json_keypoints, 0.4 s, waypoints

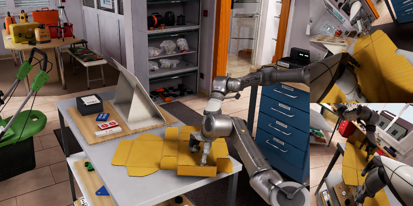R 571 -199 26, 7 14 -99, 40 90 16, 18, tips 16 27 123, 17 75 124, 7 47 80, -11 44 71. L 637 18 14, 18 5 -98, -36 93 -2, 73, tips 9 11 132, 16 -110 134, 7 -47 80, -11 -43 71. Base. Camera 664 1046 692, 13 -91 -39, -99 -13 -2
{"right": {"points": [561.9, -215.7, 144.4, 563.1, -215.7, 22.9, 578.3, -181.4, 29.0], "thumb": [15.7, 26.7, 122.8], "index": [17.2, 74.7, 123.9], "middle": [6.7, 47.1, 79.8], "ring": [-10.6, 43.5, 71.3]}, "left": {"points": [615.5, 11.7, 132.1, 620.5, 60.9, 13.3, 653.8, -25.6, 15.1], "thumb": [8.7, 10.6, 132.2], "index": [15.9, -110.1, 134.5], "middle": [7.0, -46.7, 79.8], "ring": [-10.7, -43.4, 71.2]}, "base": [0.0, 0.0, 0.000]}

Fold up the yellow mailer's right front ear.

{"right": {"points": [552.9, -216.0, 123.8, 553.4, -215.3, 2.3, 568.4, -181.0, 8.5], "thumb": [15.6, 26.9, 122.8], "index": [17.0, 74.8, 123.9], "middle": [6.7, 47.1, 79.9], "ring": [-10.6, 43.5, 71.4]}, "left": {"points": [616.3, 15.9, 118.4, 623.1, 56.3, -1.0, 651.3, -16.7, 1.6], "thumb": [9.6, 6.1, 133.0], "index": [17.4, -98.1, 137.0], "middle": [7.0, -46.4, 79.2], "ring": [-10.7, -43.5, 71.1]}, "base": [0.0, -0.1, 0.000]}
